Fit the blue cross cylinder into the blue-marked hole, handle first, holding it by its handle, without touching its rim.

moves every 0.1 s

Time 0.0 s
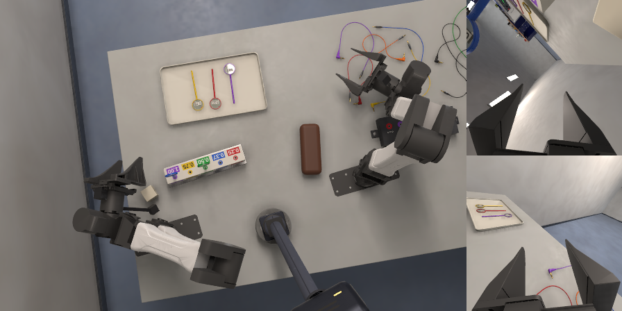C582 R575800359418516555543454578075 L427801289500517598414550491075

hold
R493500497499497498500
R481500493497493495500
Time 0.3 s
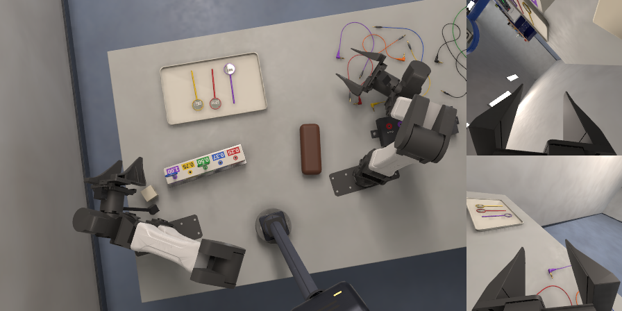C582 R575800359418516555543454578075 L427801289500517598414550491075

R465498486495487491500
R449492480495480487500
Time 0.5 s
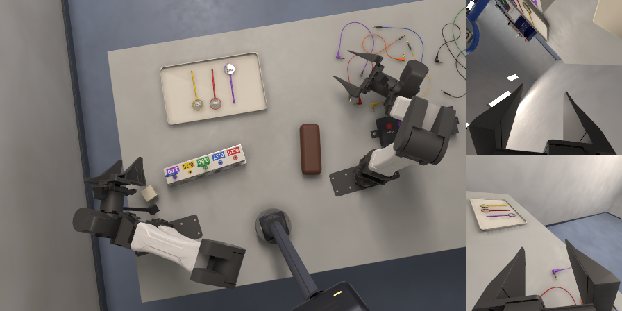C582 R572800357416519551539456581075 L427801289500517598414550491075

R437490476494475484500
R429491471492471482500
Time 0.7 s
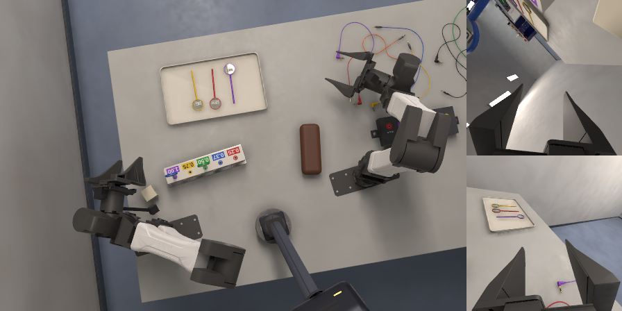C582 R563797355412523541527453584075 L427801289500517598414550491075

R425499467489469481500
R423506465486467479500
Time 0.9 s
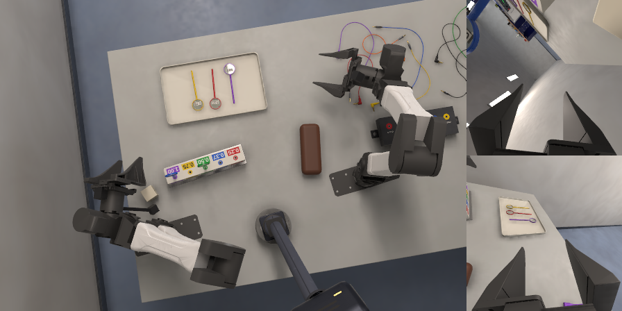C582 R552795352409530527510453588075 L427801289500517598414550491075

R425511463486467479500
R426514462486468478500
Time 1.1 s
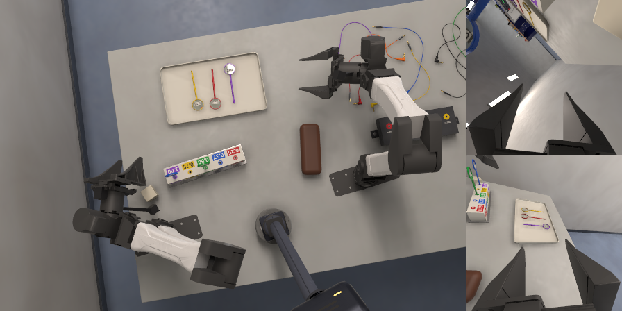C582 R540794347408538510491455589075 L427801289500517598414550491075

R429518460487469478500
R430518457488470478500
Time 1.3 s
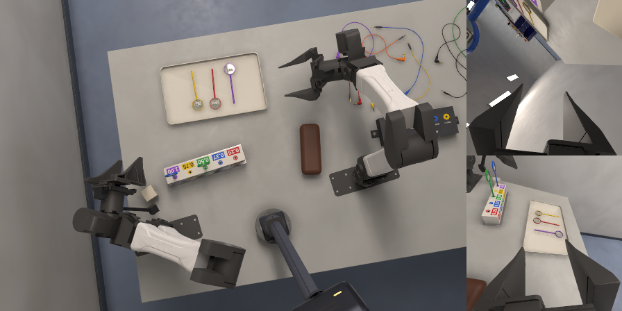C582 R528795342411545493473461588075 L427801289500517598414550491075

R431517456490471479500
R432517455492472480500
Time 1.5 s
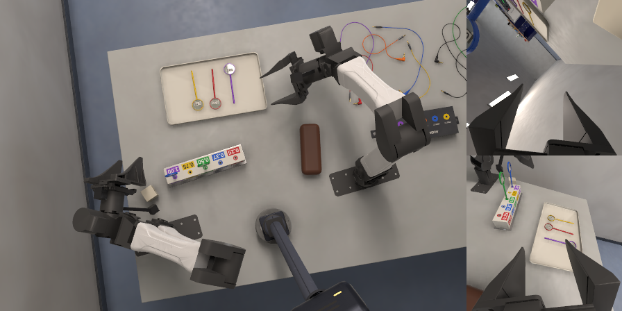C582 R517796336417551477457467584075 L427801289500517598414550491075

R434518453492474480500
R436520451491476480460
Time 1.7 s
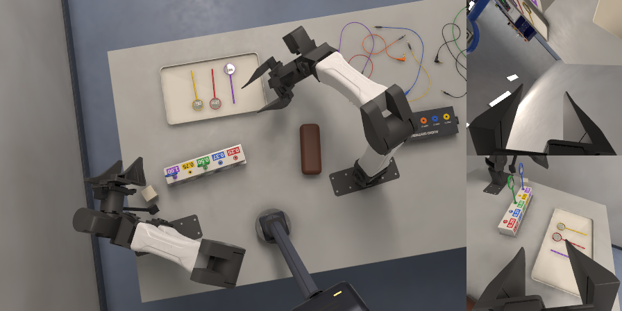C582 R506797329425556465443473578075 L427801289500517598414550491075

R438520450491478480460
R440521449491479481460
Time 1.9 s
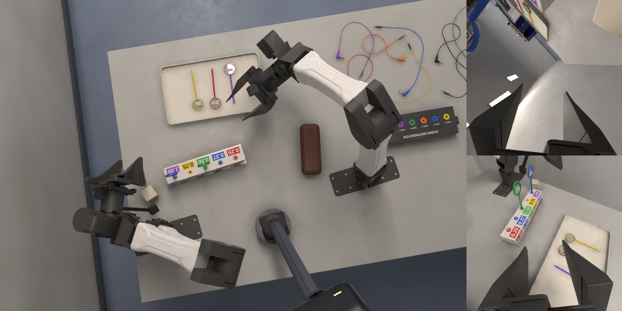C582 R496799322434559454432479570054 L427801289500517598414550491075

R442522447492480481472
R444522445493480481500
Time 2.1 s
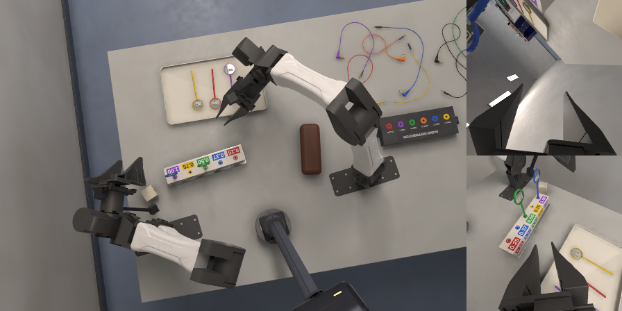C582 R486800315443562446424484563026 L427801289500517598414550491075

R448522444493481482500
R452522445494483483500
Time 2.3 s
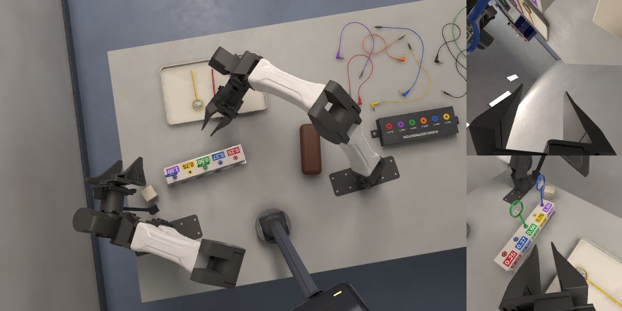C582 R477802307452563439417489554026 L427801289500517598414550491075

R460521451495486484500
R468520458496489486500
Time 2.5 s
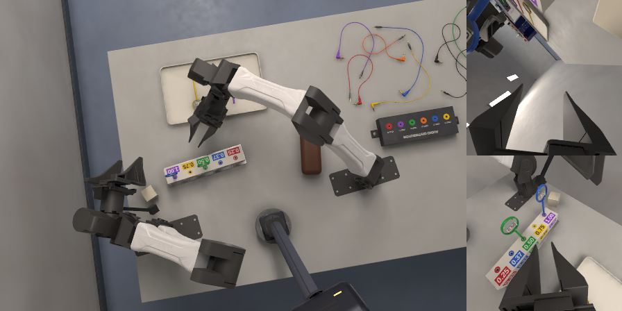C582 R469804299460564434412493547026 L427801289500517598414550491075

R476517469497492488500
R484515478498494490500
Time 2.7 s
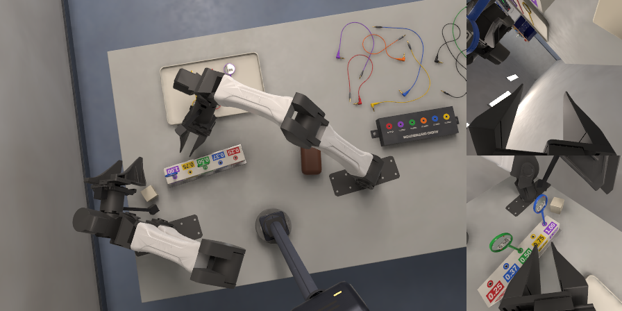C582 R464805294466564431409496542026 L427801289500517598414550491075

R491513487499497492500
hold
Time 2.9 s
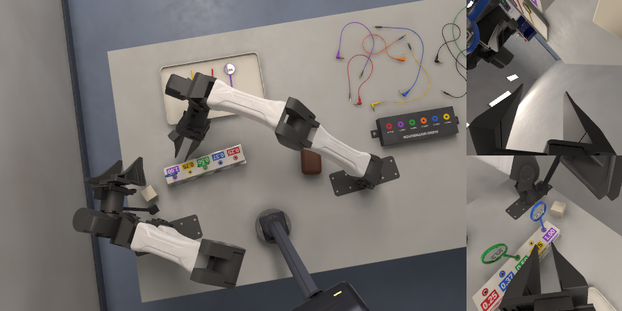C582 R461806291468564430408497539026 L427801289500517598414550491075

hold
hold
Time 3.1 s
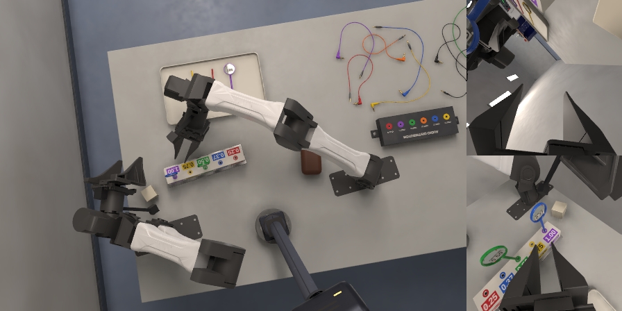C582 R461806290470564429408499539026 L427801289500517598414550491075

hold
hold
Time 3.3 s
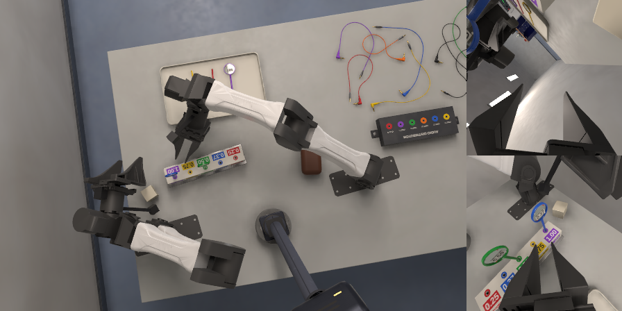C582 R462806290470564429408500539026 L427801289500517598414550491075

R499508499
R495500492499500500500
R491491483498500503500
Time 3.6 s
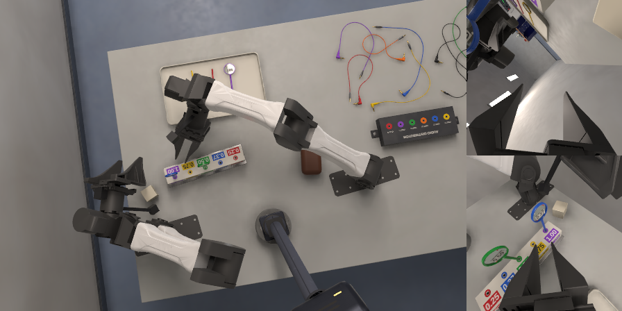C582 R461806290470564429408501539026 L427801289500517598414550491075

R486492475496500505500
R482494467495500506500
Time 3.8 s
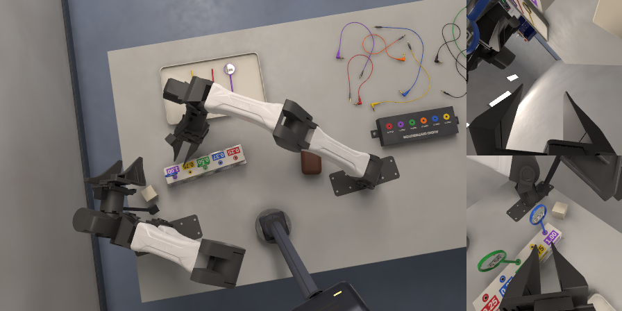C582 R460807287470564429408501539026 L427801289500517598414550491075

R484495465
R485489469495500506500
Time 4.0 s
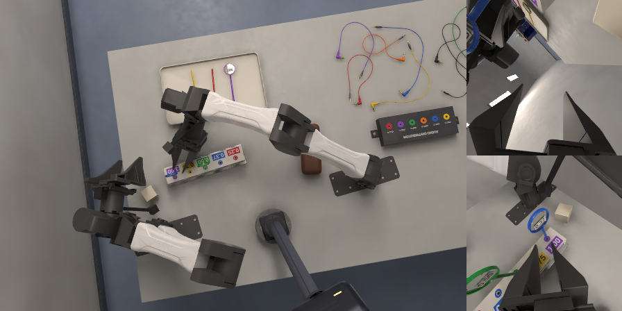C582 R459811282472562427408503538026 L427801289500517598414550491075

R488483478
R491479486
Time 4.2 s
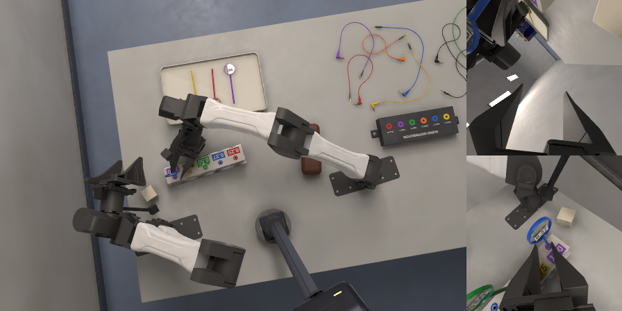C582 R457812279472561426407503538026 L427801289500517598414550491075

hold
hold
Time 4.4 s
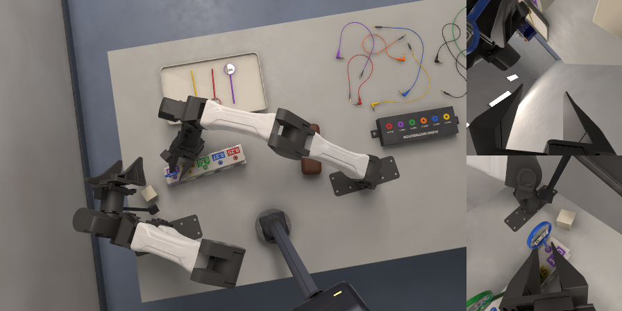C582 R457811278471561426408502538026 L427801289500517598414550491075

hold
hold
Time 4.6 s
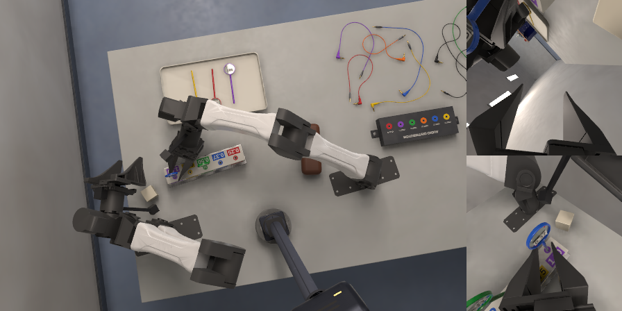C582 R456811278470561427408501539026 L427801289500517598414550491075

hold
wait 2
R497480497497500505496
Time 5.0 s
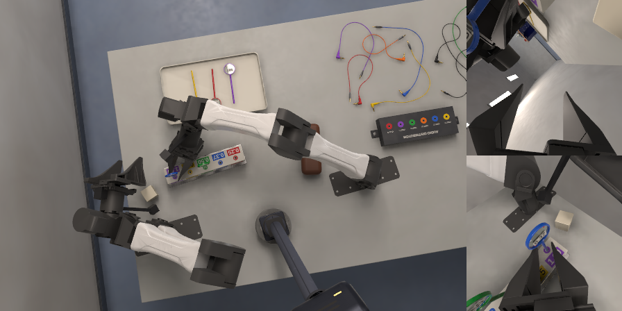C582 R456811278470561427408501539026 L427801289500517598414550491075

R494479498496500506488
R494479499
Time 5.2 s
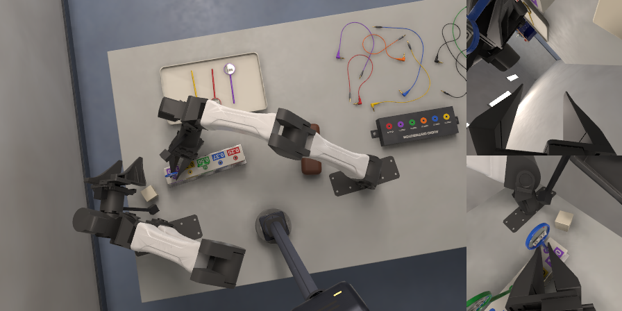C582 R456811278469560426408501539014 L427801289500517598414550491075

R494480499497500506486
hold
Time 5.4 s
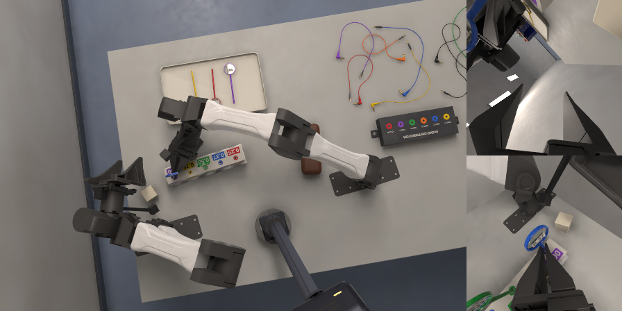C582 R456810278469560426408501539004 L427801289500517598414550491075

hold
hold
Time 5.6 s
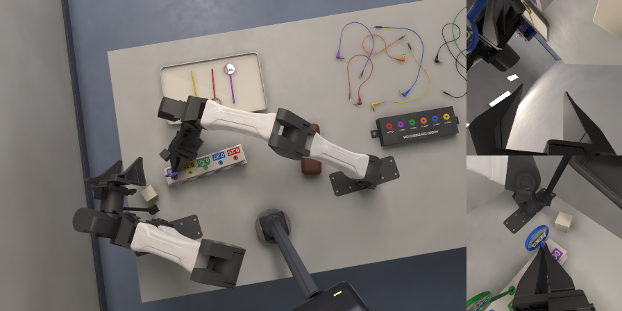C582 R456810278469560426408501539004 L427801289500517598414550491075

hold
hold
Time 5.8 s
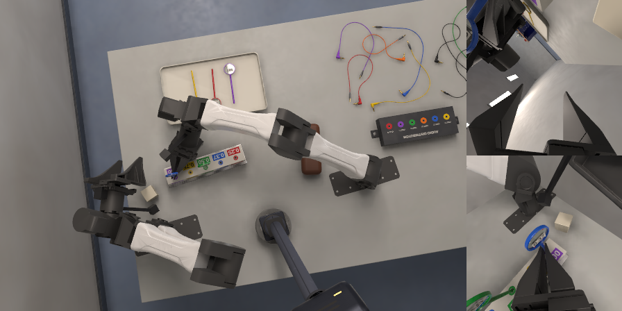C582 R456810278469560426408501539004 L427801289500517598414550491075

R497482499498500504500
R499481499499500502500
R500476499
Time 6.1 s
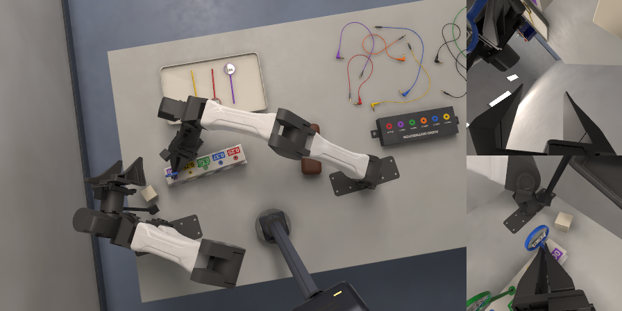C582 R456810278469560426408501539004 L427801289500517598414550491075

R500469499500500503500
R500466499
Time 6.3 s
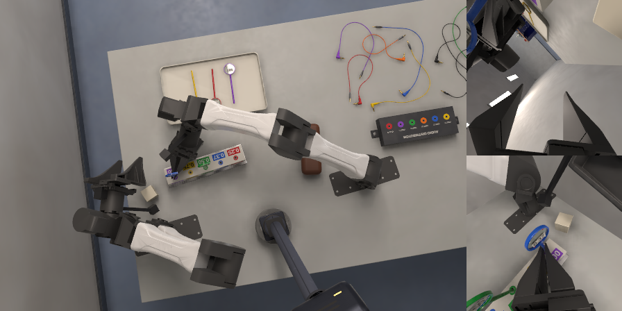C582 R456810278469560426408501539004 L427801289500517598414550491075

R500465498
R500463498
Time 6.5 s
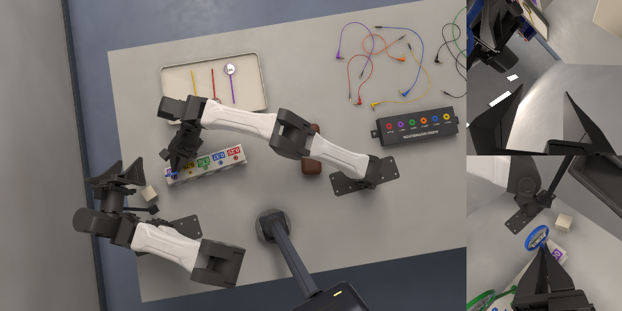C582 R456809278469560426408501539004 L427801289500517598414550491075

R500461498
R501458498
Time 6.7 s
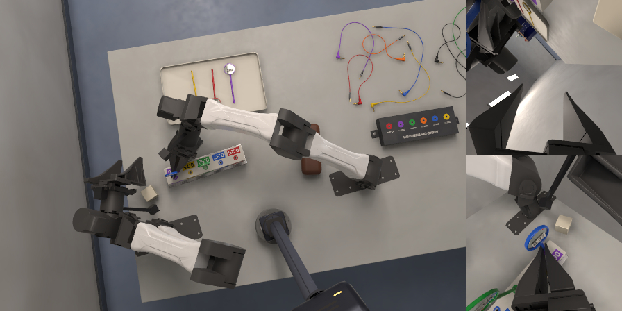C582 R456807278469560426408501539004 L427801289500517598414550491075

R501459497499500503500
R500472498499500500500
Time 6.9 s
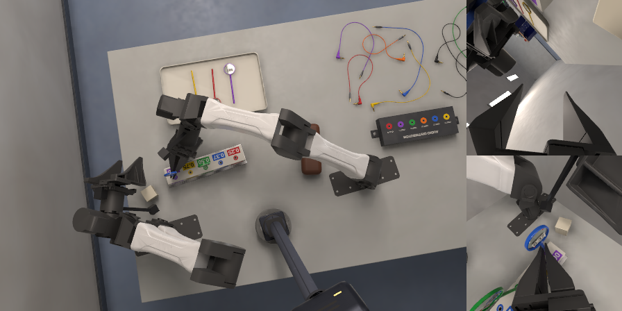C582 R456804278469560426408501539004 L427801289500517598414550491075

R500485498498500497500
R499490498
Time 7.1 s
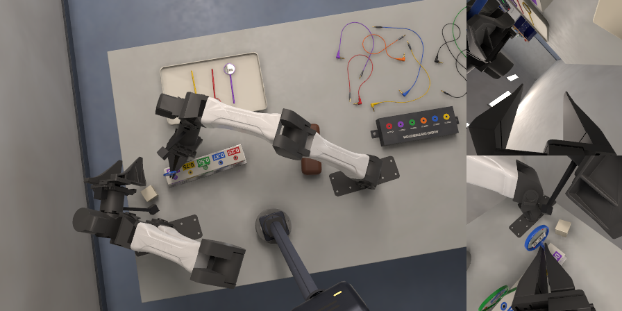C582 R456801278469560426408501539004 L427801289500517598414550491075

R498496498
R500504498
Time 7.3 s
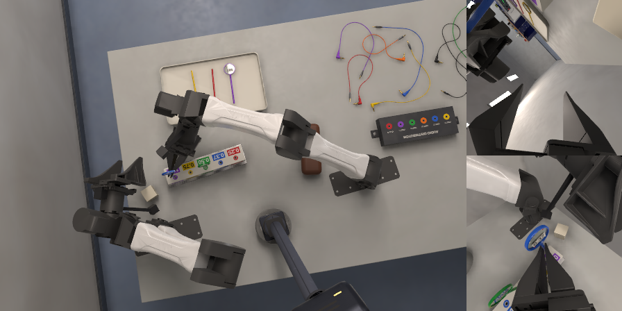C582 R456798278468560426408499539004 L427801289500517598414550491075

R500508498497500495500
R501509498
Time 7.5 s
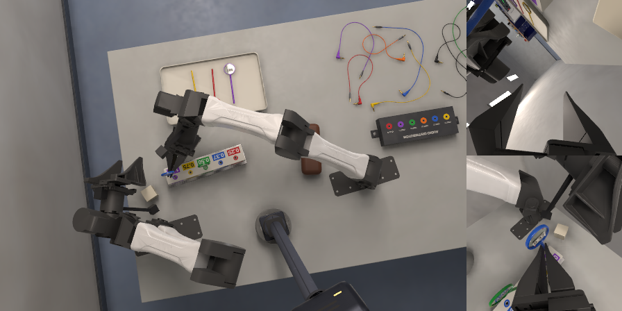C582 R456798278469560426408500539004 L427801289500517598414550491075

hold
hold
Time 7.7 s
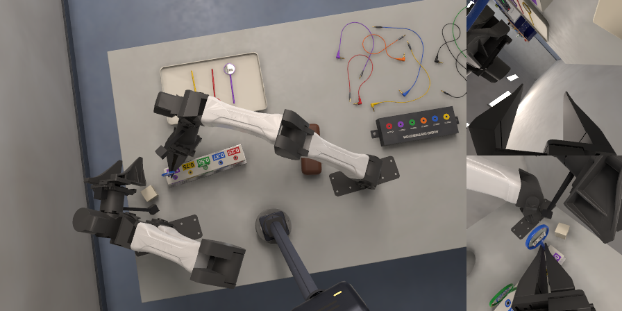C582 R456798278469560426408501539004 L427801289500517598414550491075

R506493507499500501500
R512483515500500503500
R520479523500499505500
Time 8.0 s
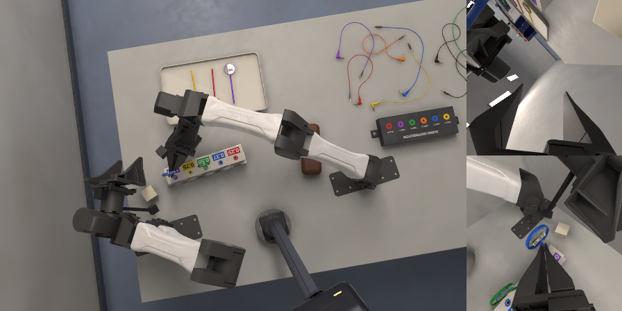C582 R456798279469560426408501539004 L427801289500517598414550491075

R527478531500499506500
R536477538
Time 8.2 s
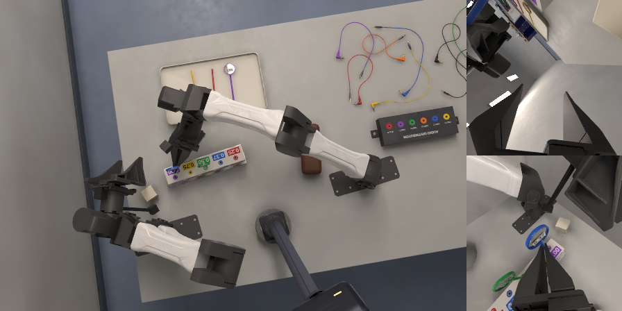C582 R459799284469560426408501539004 L427801289500517598414550491075

R542477539501500508500
R549483535504499508500
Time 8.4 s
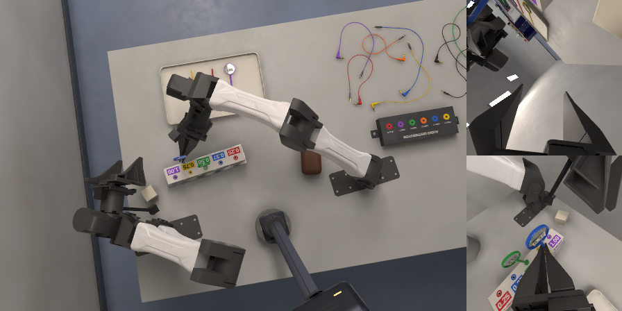C582 R465798291468560427409500541004 L427801289500517598414550491075

R554489528507499507500
R554492518
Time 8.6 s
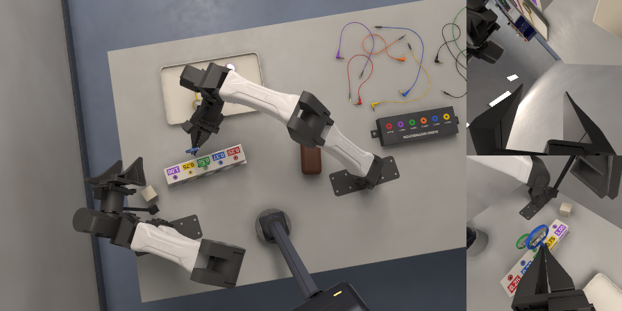C582 R473797295467560427409501541004 L427801289500517598414550491075

R551494508508498508500
R542496492507498506500
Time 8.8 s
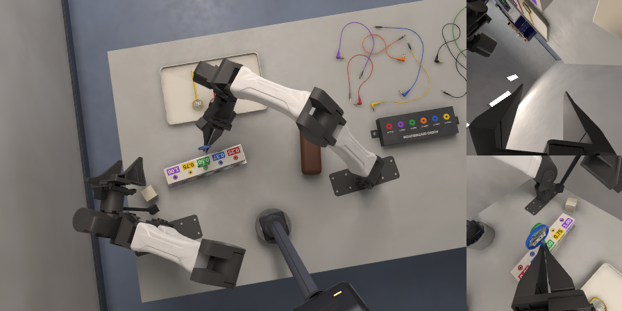C582 R481797296467561428409499541004 L427801289500517598414550491075

R532498478506498505500
R522502475505498504500
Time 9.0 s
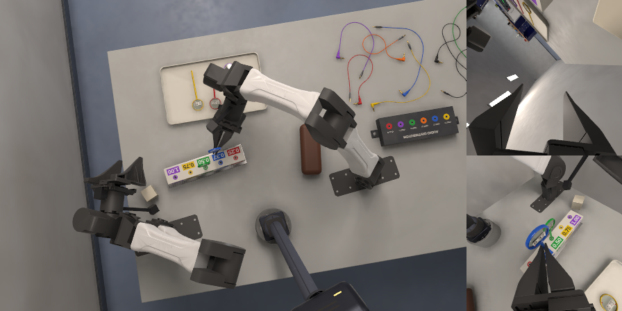C582 R486797293467561428409499541004 L427801289500517598414550491075

R513505478504498503500
R506506485
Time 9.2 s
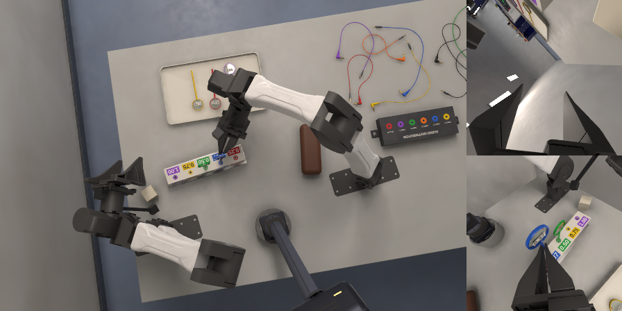C582 R488798289468561428408499539004 L427801289500517598414550491075

R502505493
R501502498
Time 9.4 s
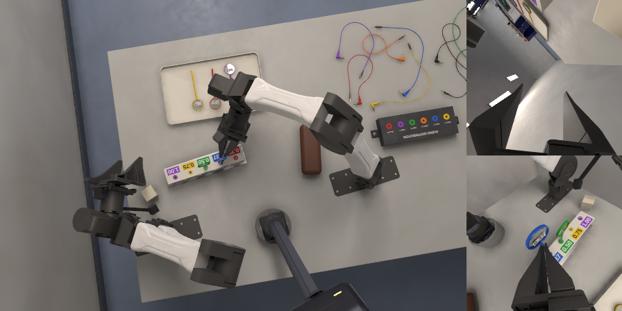C582 R489800288468561428408499539004 L427801289500517598414550491075

hold
hold
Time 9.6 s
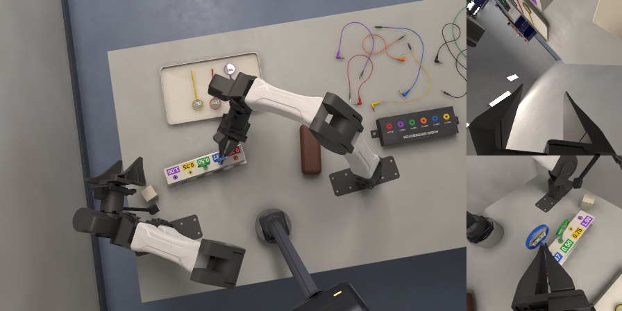C582 R489801288468561428408498539004 L427801289500517598414550491075

hold
R501495499
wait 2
R500499501503501500500
R499501503504502499500
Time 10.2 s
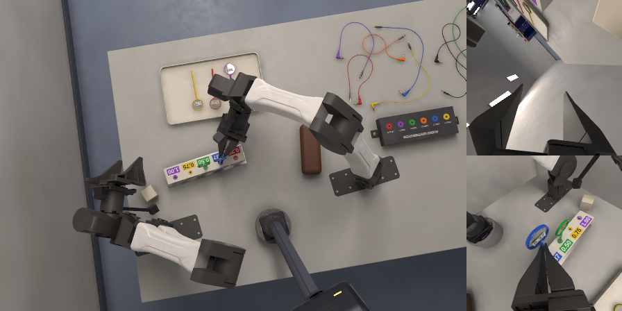C582 R488801288468562428408497539004 L427801289500517598414550491075

R499502504
hold
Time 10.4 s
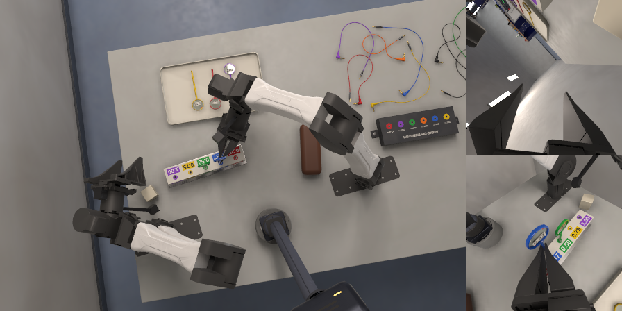C582 R488801289468562429408498540004 L427801289500517598414550491075

hold
hold
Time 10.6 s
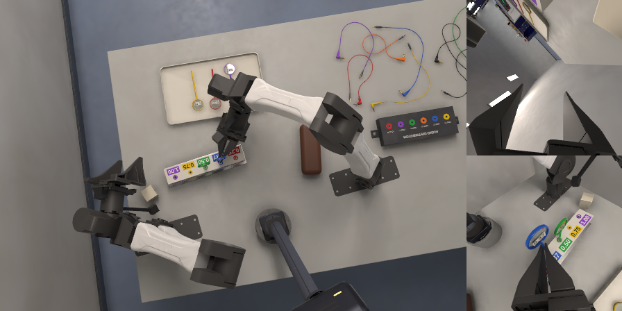C582 R488801289467563429409498540004 L427801289500517598414550491075

hold
R500499501
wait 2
R500507501501500498500
R500514500499500496500
R500516500
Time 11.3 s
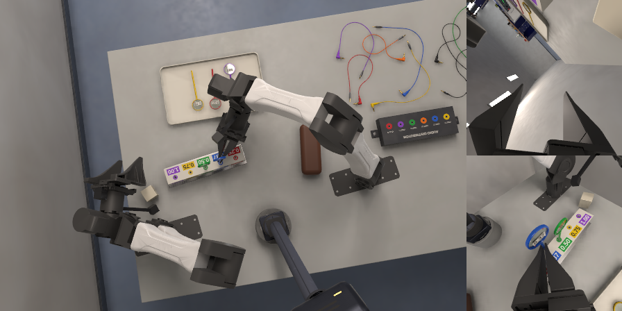C582 R488801289468563429409498540004 L427801289500517598414550491075

R500515501498500496500
R500511505497500498500
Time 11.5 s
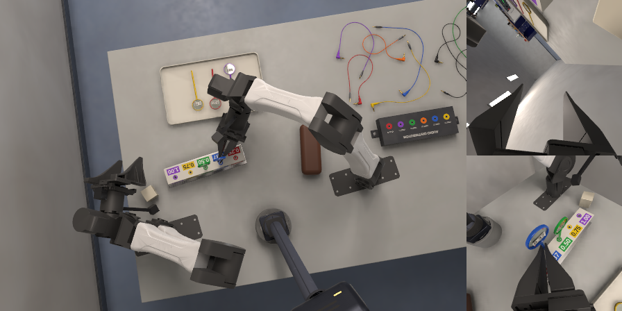C582 R488802289468563429409499540004 L427801289500517598414550491075

R500506509495500501500
R499502509
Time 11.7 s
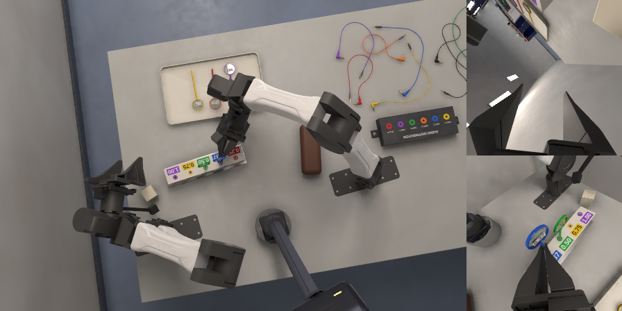C582 R488804289469562428409500540004 L427801289500517598414550491075

hold
R498500508497500502500
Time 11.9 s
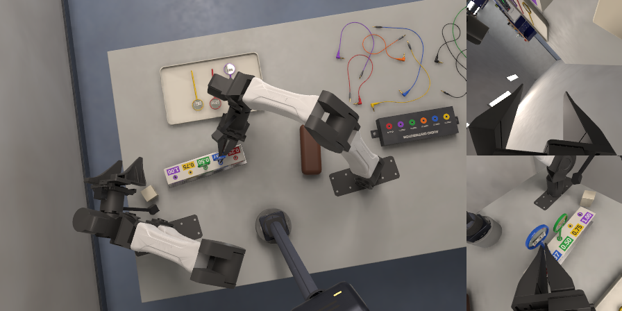C582 R488804290468560427408501540004 L427801289500517598414550491075

hold
hold
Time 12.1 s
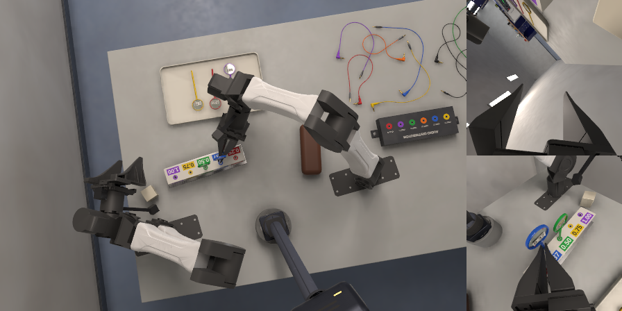C582 R488804290468560427408500540004 L427801289500517598414550491075

R500512506500500499500
R501523505502500497500
